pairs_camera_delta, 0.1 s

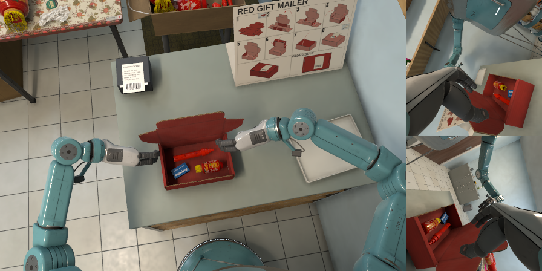R 85 14 992, -44 -2 90, -85 33 -41, 57, tips 15 11 124, 21 83 126, 4 83 126. L -174 55 978, 38 -6 92, -92 -14 37, 57, tips 15 -11 125, 21 -82 125, 4 -83 125. Base. Camera 1952, 0 -30 -95

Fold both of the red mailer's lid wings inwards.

R: position x=+1 y=-18 z=+0 rotation rx=+2.0 ry=-1.2 rz=-8.6 grip=+1 thumb thumb_x=+0 thumb_y=+0 thumb_z=+0 index index_x=+0 index_y=+0 index_z=+0 middle middle_x=+0 middle_y=+0 middle_z=+0 | L: position x=+5 y=-19 z=+0 rotation rx=+2.5 ry=+0.1 rz=+6.8 grip=+1 thumb thumb_x=+0 thumb_y=+0 thumb_z=+0 index index_x=+0 index_y=+0 index_z=-1 middle middle_x=+0 middle_y=+0 middle_z=-1 | base forward=+0 left=+0 turn_left=+0.0
